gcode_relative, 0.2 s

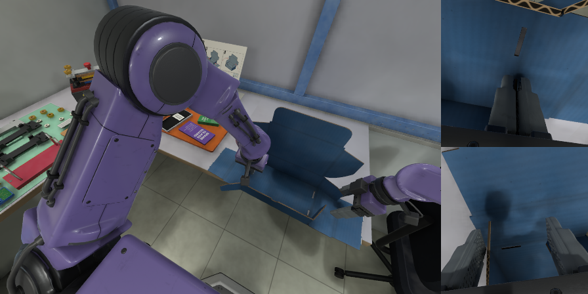R 505 -178 38, 3 37 -93, -100 6 0, 70. L 506 114 26, 27 0 -96, 1 100 0, 7. Base. Camera 115 36 577, 59 31 -75, 46 -89 0

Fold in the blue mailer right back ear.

T1 G91 G1 X-11.9 Y28.4 Z-0.5 A-4.0 B0.3 C-0.1 S64.8
T2 G91 G1 X0.0 Y0.0 Z0.0 A0.0 B0.0 C0.0 S5.5
